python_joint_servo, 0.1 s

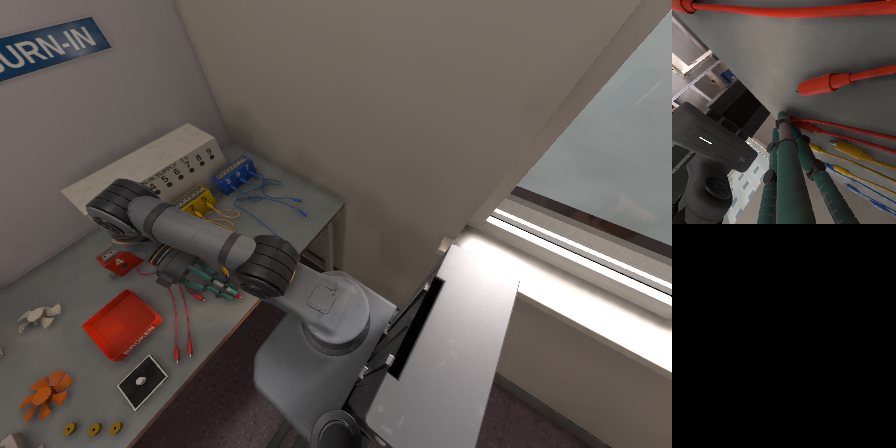R joints -8 -11 65 85 -29 104 -120, 381 94 22, -80 -20 -57, 55 14 -82, 19. Torso joints 704. Base. Camera -19 109 728, 33 -47 -82, -82 -58 0
arm.servo_j([-0.133, -0.186, 1.131, 1.476, -0.507, 1.812, -2.098])
arm.gripper.move(0.019)
torso.move(0.704)
base.move(0.000, 0.000, 0.000)

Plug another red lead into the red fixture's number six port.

arm.servo_j([-0.134, -0.185, 1.139, 1.467, -0.502, 1.804, -2.097])
arm.gripper.move(0.000)
